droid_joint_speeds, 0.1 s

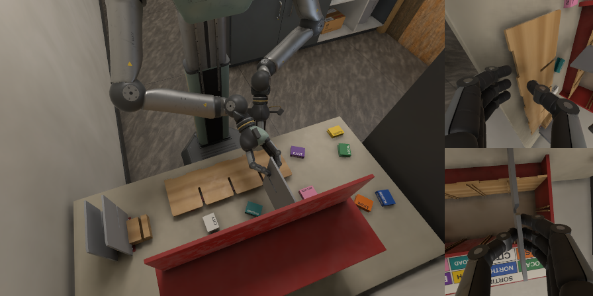R joints 51 23 -108 98 62 -59 -43, 610 -13 202, 93 13 -34, -12 99 5, 0, tips 0 -9 144, 23 9 146, 0 9 146, -23 9 146. L joints 1 35 -66 114 29 -50 -154, 412 57 59, 64 -24 -73, 69 -24 68, 23, tips 0 22 145, 23 -20 146, 0 -20 146, -23 -20 146. Torso joints 931. Base. Camera 873 -249 858, -51 16 -85, 34 94 -2

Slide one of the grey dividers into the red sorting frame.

[-0.01, 0.03, 0.15, -0.13, -0.34, 0.13, 0.25, 1.00, 0.000, 0.000, 0.000, 0.000, 0.000, 0.000, 0.000, 0.000, 0.000, 0.000, 0.000, 0.000, 0.00, 0.00, 0.00, 0.00, 0.01, 0.00, 0.00, 0.81, 0.000, 0.000, 0.000, 0.000, 0.000, 0.000, 0.000, 0.000, 0.000, 0.000, 0.000, 0.000, 0.000, 0.000, 0.000, 0.00]
